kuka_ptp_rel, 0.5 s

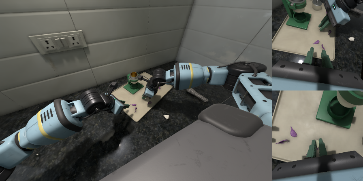R joints 103 60 -98 108 -108 56 4, 526 -280 27, 32 18 -93, 73 -67 12, 10. L joints 89 14 -78 99 -120 56 12, 478 -127 86, 22 -64 -73, -95 -32 0, 26. Torso joints 439. Base. Head -27 45. Camera 168 -37 513, 63 -32 -71, -46 -89 0

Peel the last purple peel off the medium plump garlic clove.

R: PTP_REL {A1 -0.01, A2 -0.03, A3 0.05, A4 -0.05, A5 0.05, A6 0.02, A7 -0.05}
R: GRIP(8.5)
L: PTP_REL {A1 0.02, A2 -0.03, A3 0.01, A4 -0.07, A5 0.04, A6 -0.01, A7 -0.05}
